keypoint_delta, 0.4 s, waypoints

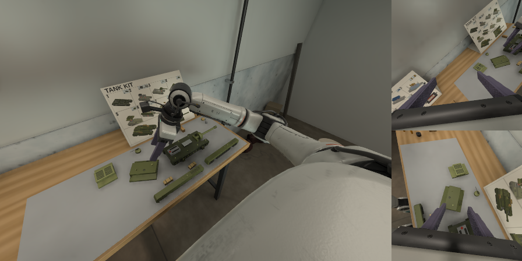R -166 404 336, -47 88 -5, -18 -4 98, 67. L -471 161 66, -23 66 71, 96 25 7, 128. Base. Camera 512, 0 67 75, 100 0 0

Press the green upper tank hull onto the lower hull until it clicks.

R475532477473483496486490498 L500500500500500499500499500 B500500500
